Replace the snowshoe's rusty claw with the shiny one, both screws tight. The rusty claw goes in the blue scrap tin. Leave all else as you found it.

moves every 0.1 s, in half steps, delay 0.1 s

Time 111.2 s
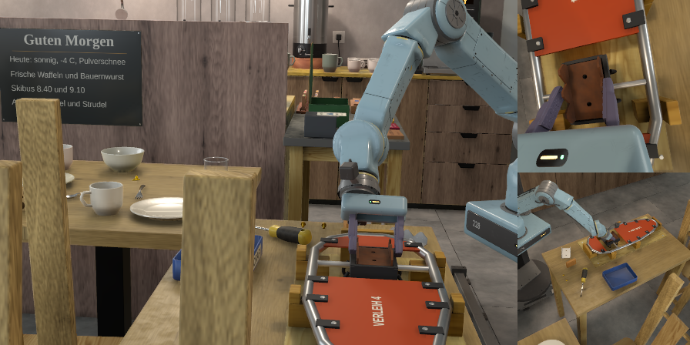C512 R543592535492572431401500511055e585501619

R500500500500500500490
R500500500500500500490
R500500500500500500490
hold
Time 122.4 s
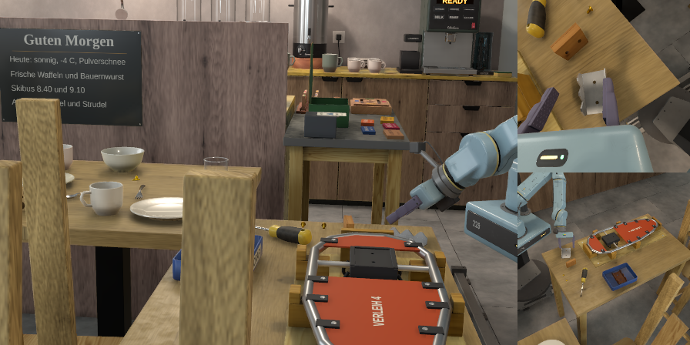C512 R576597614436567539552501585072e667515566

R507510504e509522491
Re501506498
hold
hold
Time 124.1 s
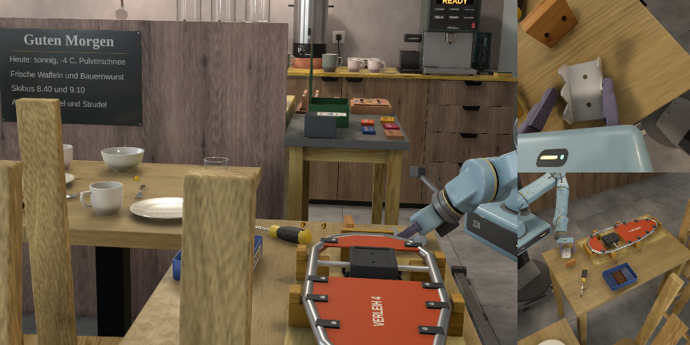C512 R576609614437567539552500585072e669534559

R500500500500500500460
R500500500500500500460
R500500500500500500460
R500500500500500500490
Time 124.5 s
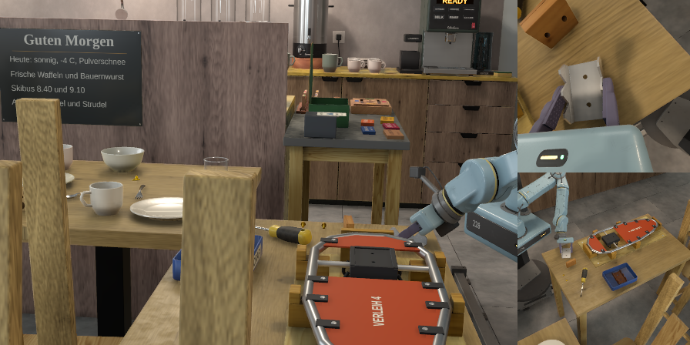C512 R576609614437567539552500585055e669534559

R500500500500500500490
R500500500500500500490
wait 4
R500484500
R500468500501500498500
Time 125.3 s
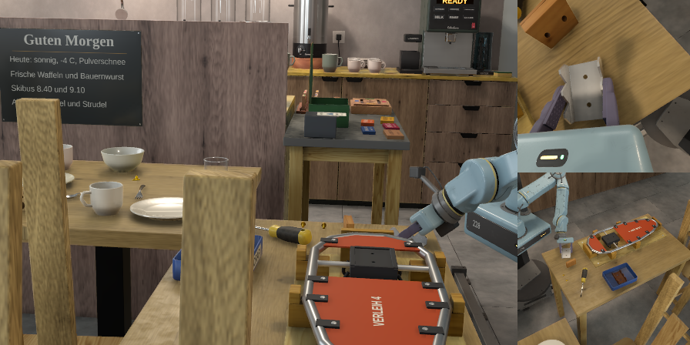C512 R576609614437567539552500585055e669534559

R502452501498494490500e491418527
R501442498497486483500e489406539
R502436496497482479500e485394551
R492440485496470469500e476396555
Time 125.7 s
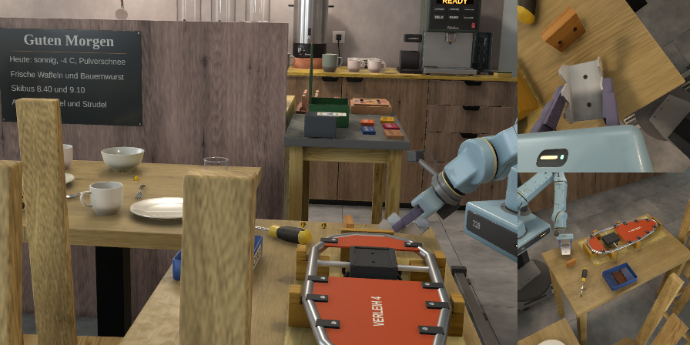C512 R576599613439571535548497588055e667518564

R482442469492454458500e467410555
R477446457490444454500e453420557
R471466447485438459500e426416570
R461486435480432465500e398418581
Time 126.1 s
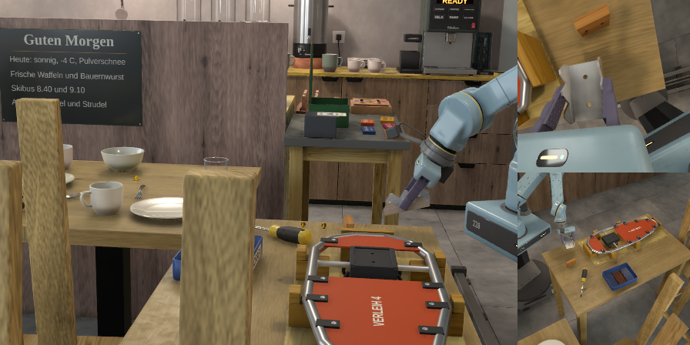C512 R573587607455588514516492598055e660498577

R457496431475428474500e392440575
R458496429470426485500e398460569
R458496427467424494500
R457496431468426506500
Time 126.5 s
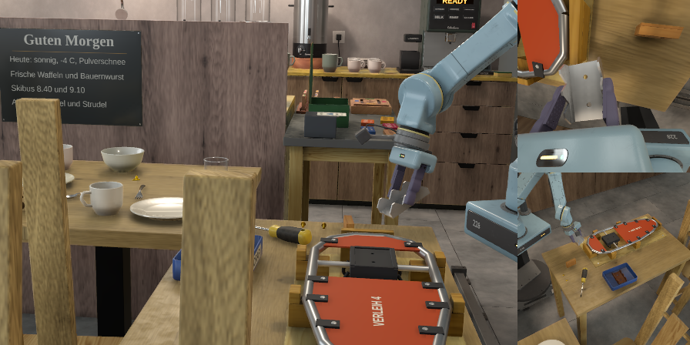C512 R565585593476595480464510593055e639484592

R457498431468430515500
R457498431469432522500
R453498425468434531500
R450500418468436540500
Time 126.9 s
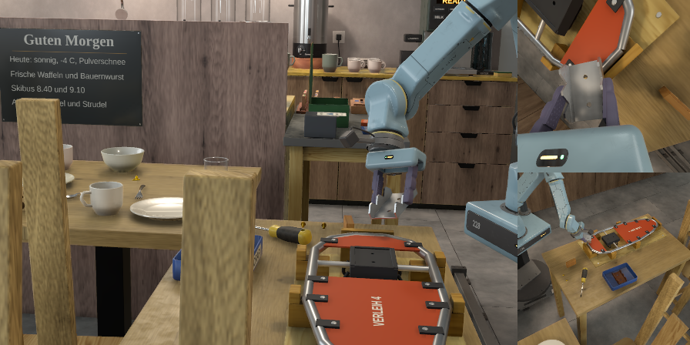C512 R556584578487585449421523557055e621484602

R453504420472444542500
R463510423478456538500
R478512437486472527500e473536477
R490514457
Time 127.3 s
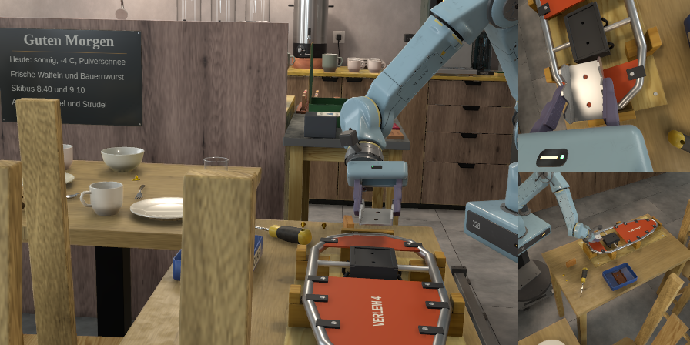C512 R547584562491569429402504517055e609491602

R498510477
R500504491498500499500
hold
hold
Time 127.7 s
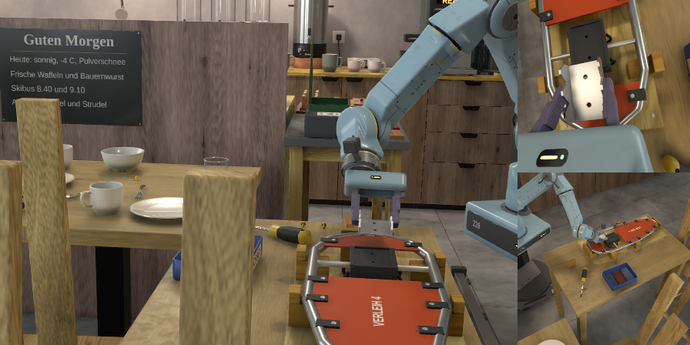C512 R545586556491567426401500511055e607494599

hold
hold
R499500488
R496500473
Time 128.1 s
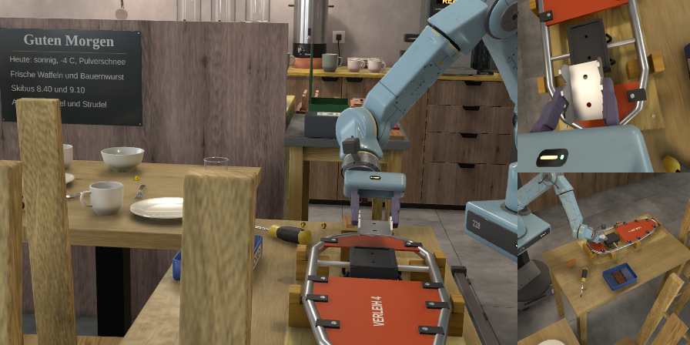C512 R545586555491566426401500511055e607494599

R492500453
R489498438
R489500434
R491502435
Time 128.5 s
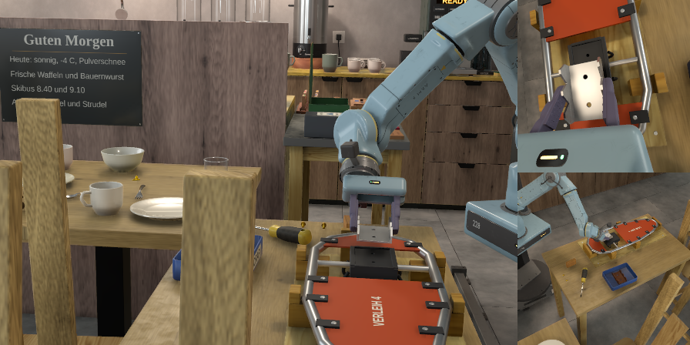C512 R544586545492567426401500511055e608497595

R491508451
R495514470
R498516486
R500514496
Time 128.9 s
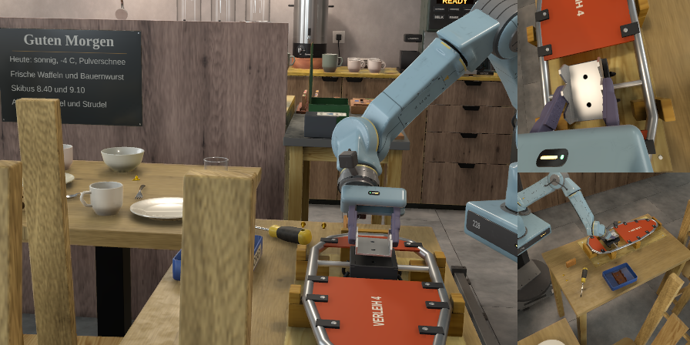C512 R542589535491567426401500512055e608502590

R500508500
R499504502
hold
hold
hold
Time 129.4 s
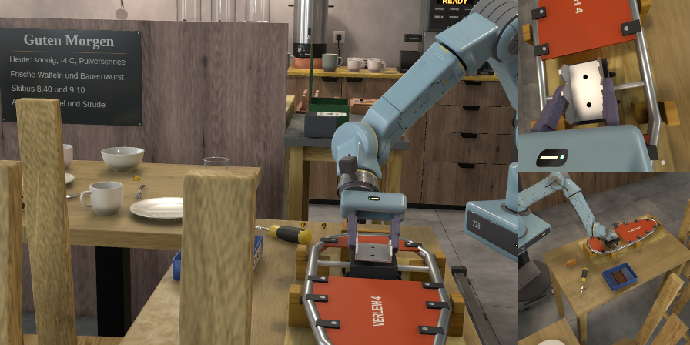C512 R542590535491567426401500511055e607504589

R500502500
R500506500
R500508500
R500506500
R500506500
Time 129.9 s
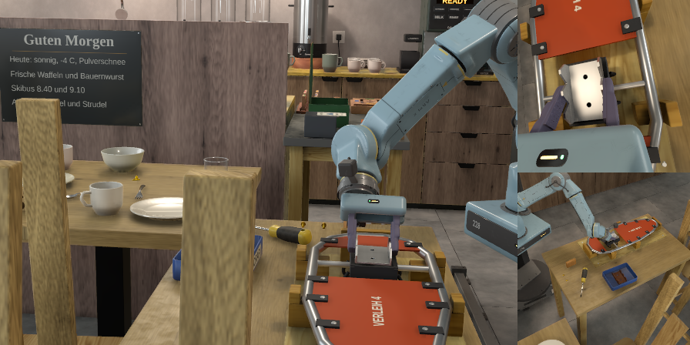C512 R542592535492566426401500511055e606505589

R500506500
R500500500500500500500
hold
hold
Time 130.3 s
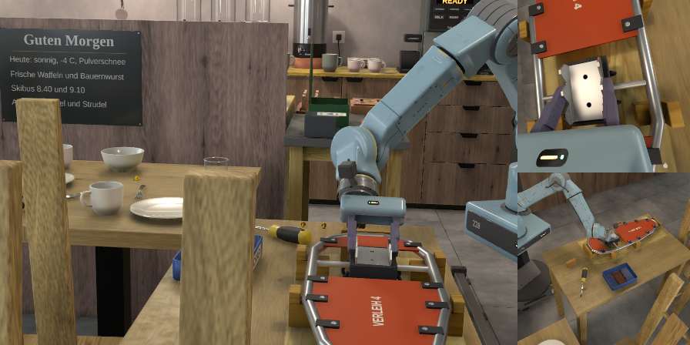C512 R542592535492566426401500511055e606505589

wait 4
R499502497
R500504496
R503506495
R504506497
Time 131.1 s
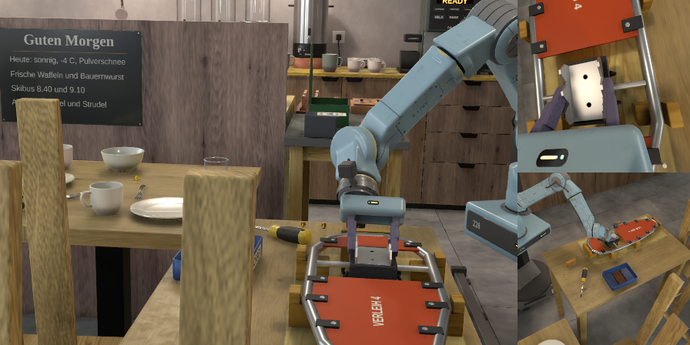C512 R542592535492566426401500511055e606505589

R503506499
R501506503501502503500
R499506502
R497506501
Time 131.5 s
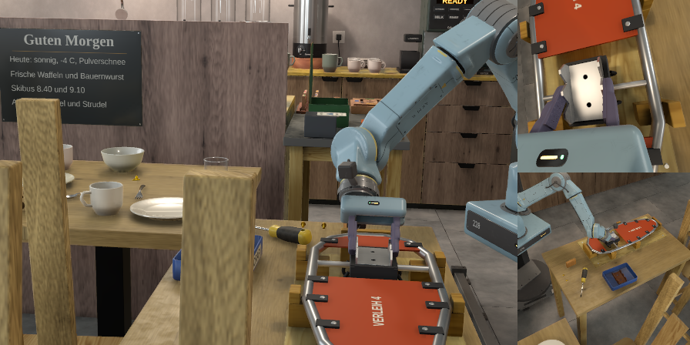C512 R542592535491566426401501512055e606505589

R496506498
R497506496
R499506497
hold
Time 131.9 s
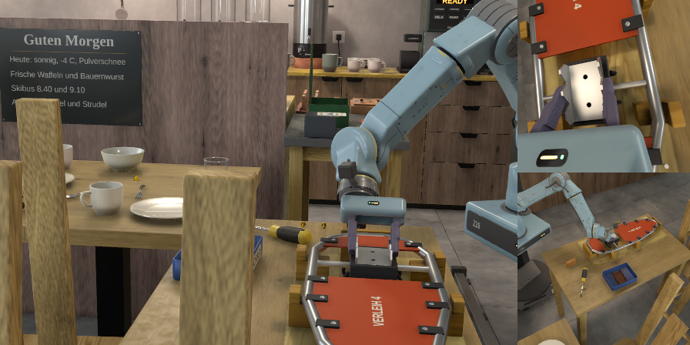C512 R542592535492566426401501511055e606505589

hold
R500500500500500500500
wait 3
R500500500500500500517
hold
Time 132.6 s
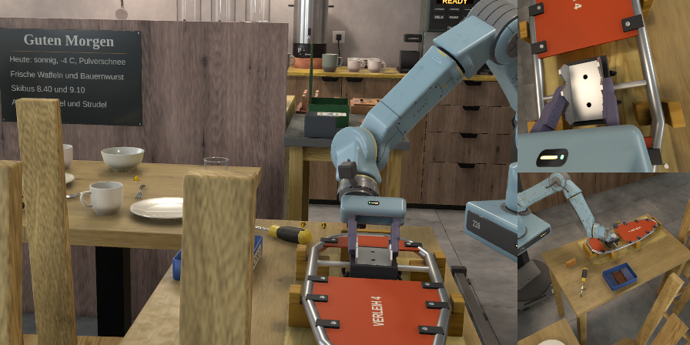C512 R542592535492566426401501511056e606505589

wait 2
R500502500
R498504499
R496504498501500503500
R494504499
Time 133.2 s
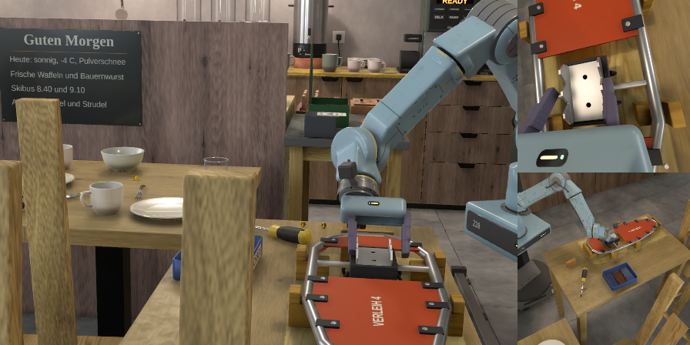C512 R542593535492566426401501511072e606505589

R491500500
R491472500
R493442501
R497446501
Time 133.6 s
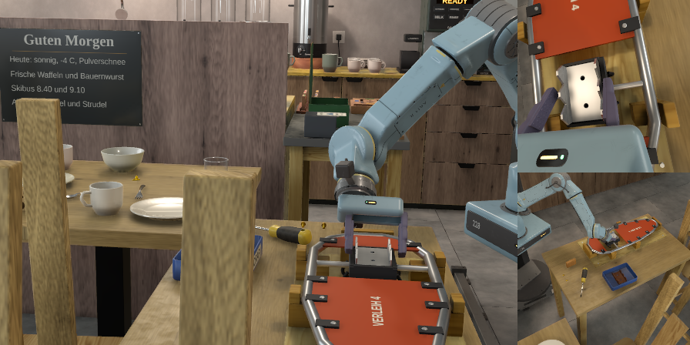C512 R541588535491566426401500511072e607502591

R500474500
R501492498
hold
hold
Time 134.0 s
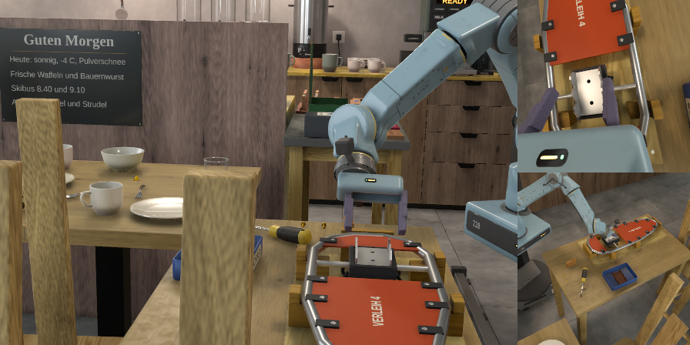C512 R541583535491567426401500511072e608500592

R500500500
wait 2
R498492513500500500460
R495484527500500500460
R492472556497500501460
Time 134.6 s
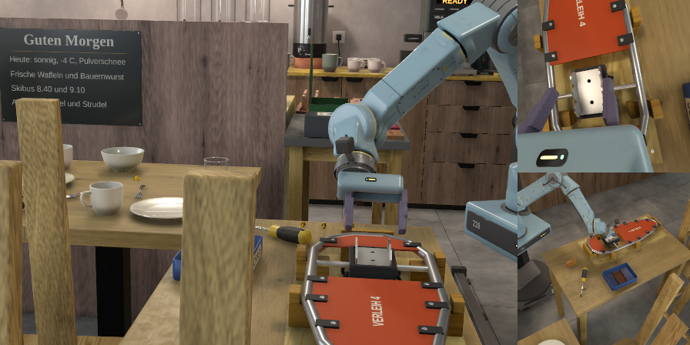C512 R540582536491567426401500511072e608500592

R488470581493500501460
R483478604488500501469e475472557
R480496613486500502500e464484558
R480508622483498503500
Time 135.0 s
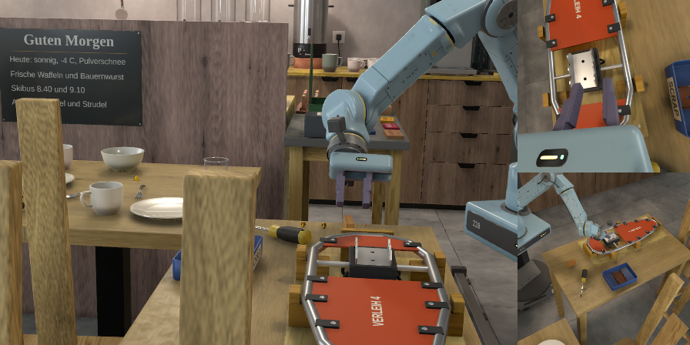C512 R538577552491563423401499511024e605493602

R480512622481498502500
R480514618479498501500
R480516622479498503500
R481514621479500503500
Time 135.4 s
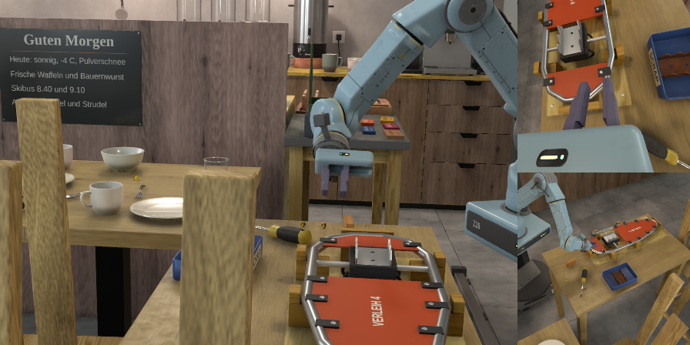C512 R533579579491551414401500511021e593493618

R481516621479500503500
R481520616480498503500
R482522614483498503500e447540590
R484532606483498503500e450548585
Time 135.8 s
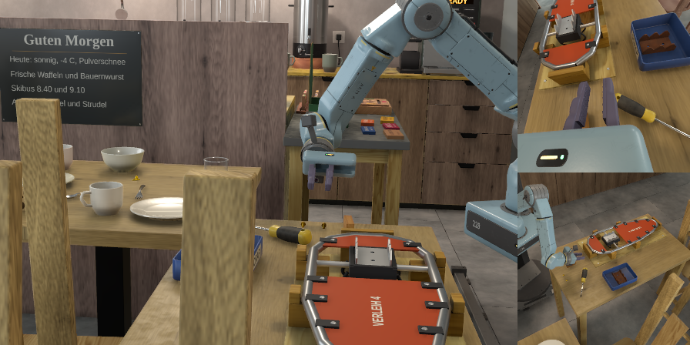C512 R529582605490536407401499511021e580498638

R484544593486498502500
R487558574488500501500
R491564558493500501500
R493564544
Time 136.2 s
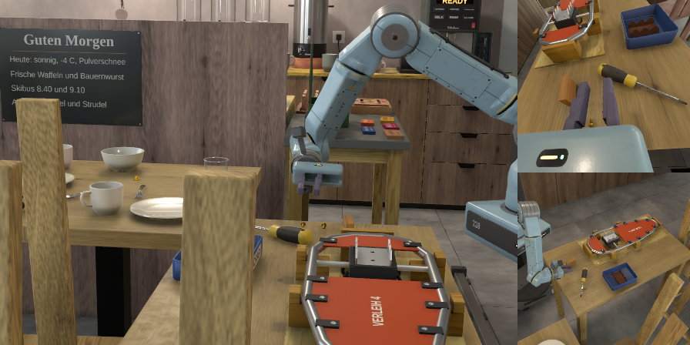C512 R525591626490525404401499510021e570510655

R493558535
R495540522500500500500
R498524513
R500510504
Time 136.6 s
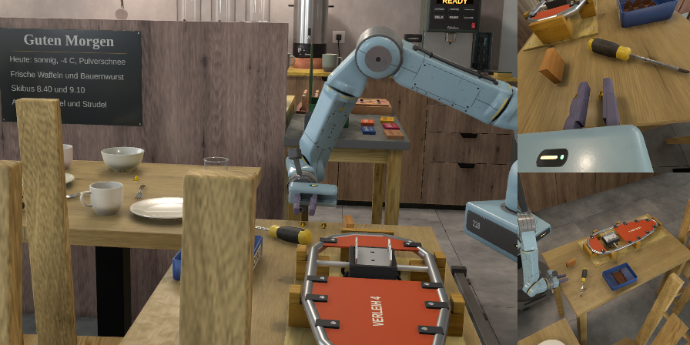C512 R524603634490524403400499510021e565520663

hold
R500500500
hold
hold
R500486500
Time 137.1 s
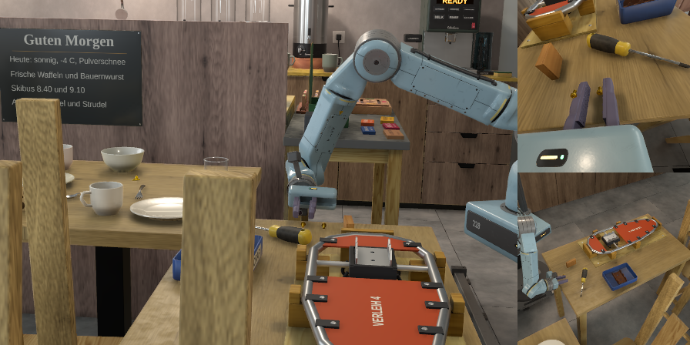C512 R524604634490524403401499510021e565521664

R500468500
R500440500
R500424500
R502464501
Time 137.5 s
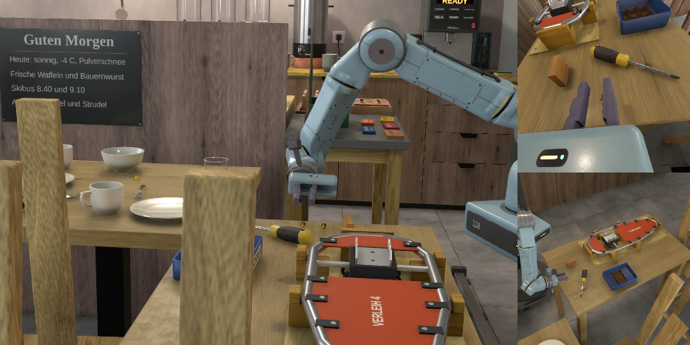C512 R524593634490524403401499510021e569512663

R500518500
R498554499
R500560500
R500546500
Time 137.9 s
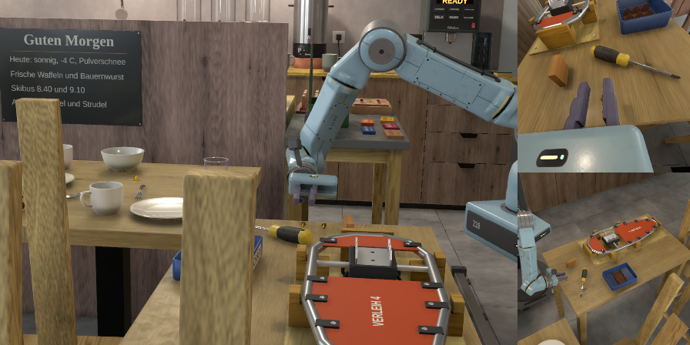C512 R524601634490524403401499510021e566518664

R500528500e488524496
R500512500
hold
hold
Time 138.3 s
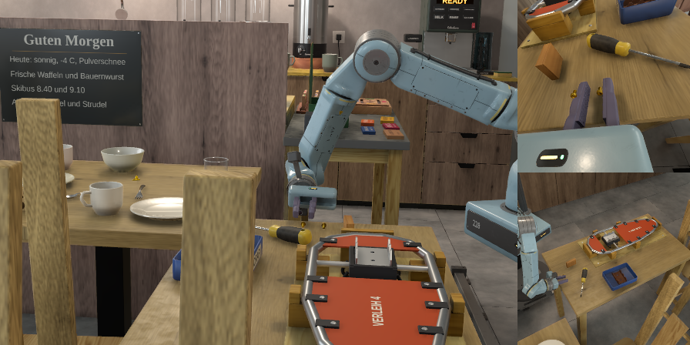C512 R523604634490524403401499510021e564521663

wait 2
R500502500
R502506501
R502510501
R504512502
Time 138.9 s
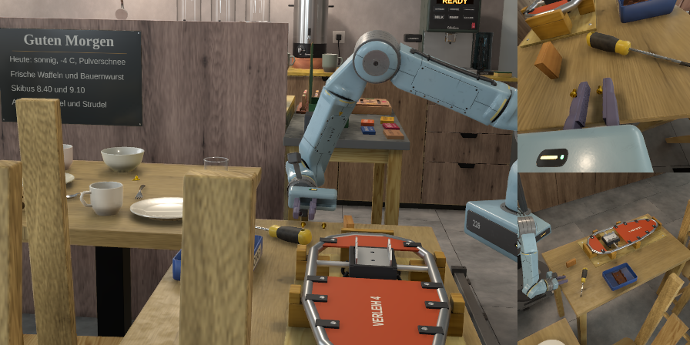C512 R524605634490524403401499510021e564522663

R502510501
R502510501
R502510501
R502512501
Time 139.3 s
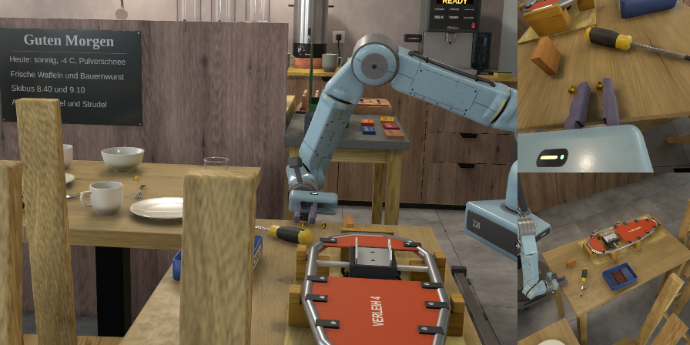C512 R524608635490524403401499510021e564524664

R500512500
R499510497
R500500500
hold
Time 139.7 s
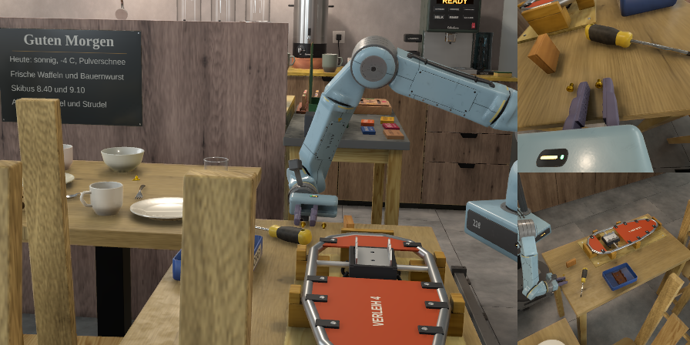C512 R524609635490523403401499510021e563525664

hold
hold
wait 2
R502500496500500500493
R505500494498500499500
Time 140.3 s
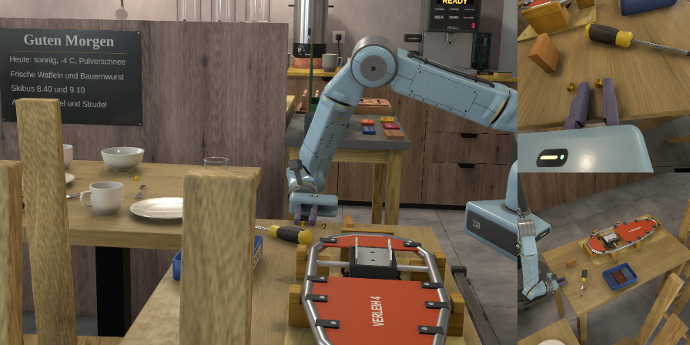C512 R524609635490524403401499510021e563525664

hold
hold
hold
hold
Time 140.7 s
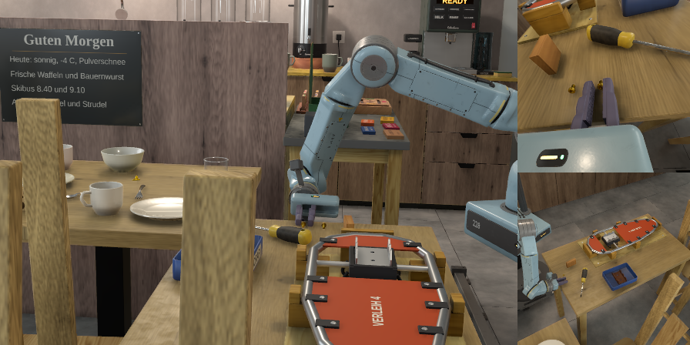C512 R525609634490523403401499510014e563525664

hold
R502500501501500498486
hold
hold
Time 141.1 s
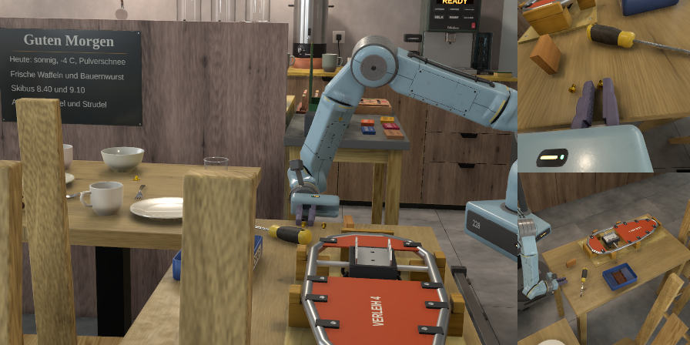C512 R525609634490523403401500510010e563524664

hold
hold
hold
hold
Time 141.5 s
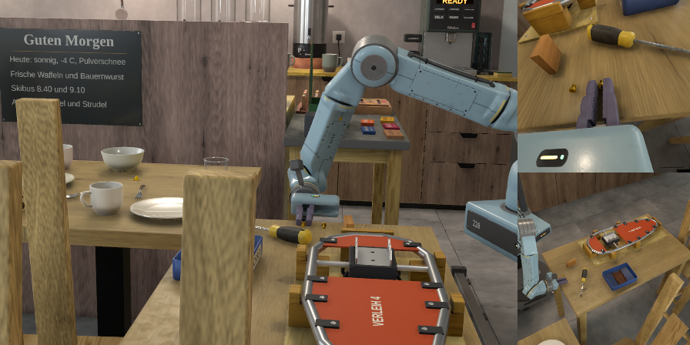C512 R525609634490523403401500510009e563524664

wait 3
R500492500
R500478500
R503456490503498508500
R506432474510494521500
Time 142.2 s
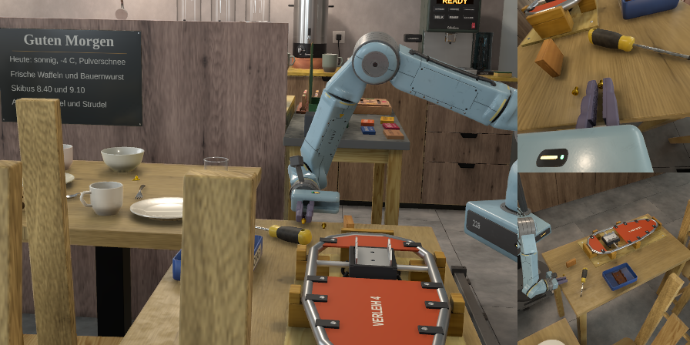C512 R525605634490524403401500510009e564523664

R510422458522486540500
R511428452536474566500
R511442447542466580500
R513456444545458584500
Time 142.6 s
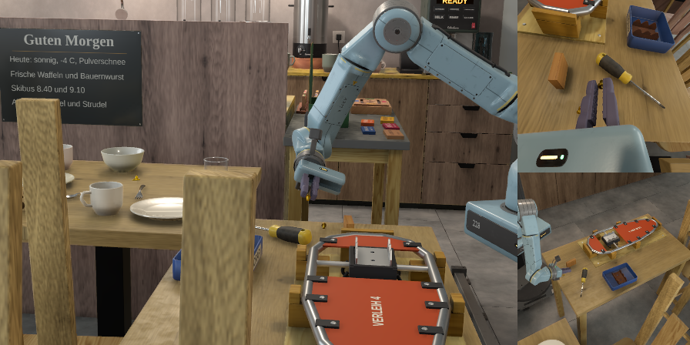C512 R528588623492542409412454487009e576500652

R514472442544452581500
R513480444545446579500e553450440
R515488445542442575500
R515494445541438570500
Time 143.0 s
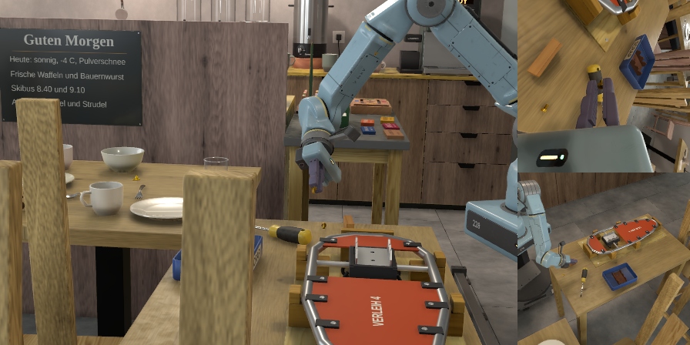C512 R531584611493564424466427441009e588489640

R513496448541432566500
R513496448539428560500
R512498450536424557500
R512498450537420555500
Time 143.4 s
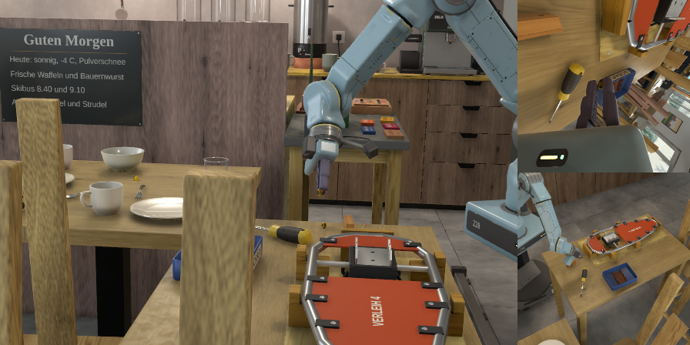C512 R534583600495581441537447424009e595485632

R513498448534416551500
R513496448533414546500e523496460
R512496450531412540500e521500459
R512496450531410536500
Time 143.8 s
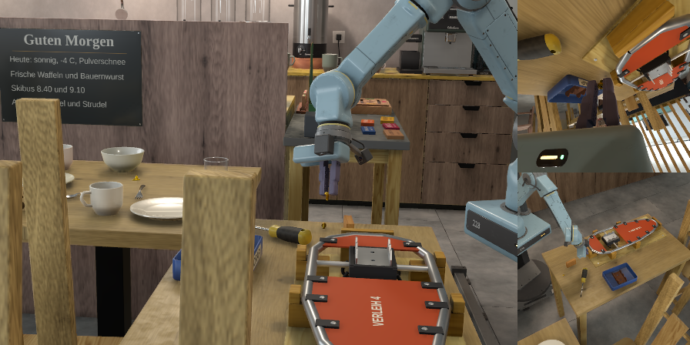C512 R537583590496591458586482453009e599483626

R512498450529408531500
R514496446528404528500
R514496446526402524500
R515494445523400521500e506514467
